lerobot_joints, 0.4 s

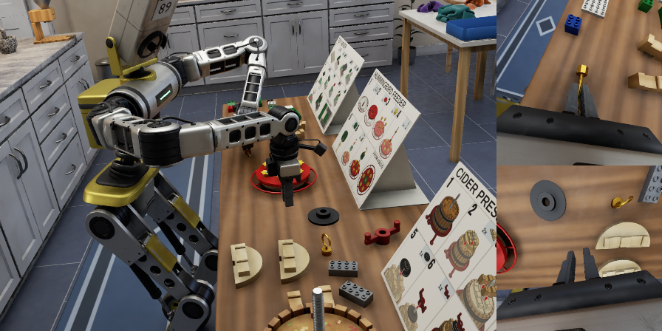R joints 99 44 -102 90 -82 84 24, 489 -218 886, -1 1 -100, 37 -93 -1, 16. L joints 97 38 -128 127 -92 99 -161, 260 274 802, -23 61 -76, 94 35 0, 7. Torso joints 336. Base. Camera 688 -1250 1506, -24 86 -44, 97 22 -10
{"right_j1.pos": 99.4, "right_j2.pos": 43.5, "right_j3.pos": -102.5, "right_j4.pos": 90.5, "right_j5.pos": -82.4, "right_j6.pos": 83.7, "right_j7.pos": 24.3, "right_grip.pos": 15, "left_j1.pos": 97.2, "left_j2.pos": 38.2, "left_j3.pos": -127.7, "left_j4.pos": 126.8, "left_j5.pos": -92.4, "left_j6.pos": 98.8, "left_j7.pos": -161.1, "left_grip.pos": 6, "t1.pos": 335.9, "forward.pos": 0.0, "left.pos": 0.0, "turn_left.pos": 0.0}

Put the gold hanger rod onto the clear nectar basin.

{"right_j1.pos": 93.8, "right_j2.pos": 33.8, "right_j3.pos": -97.6, "right_j4.pos": 80.3, "right_j5.pos": -73.2, "right_j6.pos": 82.3, "right_j7.pos": 16.4, "right_grip.pos": 15, "left_j1.pos": 106.8, "left_j2.pos": 42.1, "left_j3.pos": -121.8, "left_j4.pos": 131.1, "left_j5.pos": -83.6, "left_j6.pos": 101.7, "left_j7.pos": -162.4, "left_grip.pos": 0, "t1.pos": 338.1, "forward.pos": 0.0, "left.pos": 0.0, "turn_left.pos": 0.0}
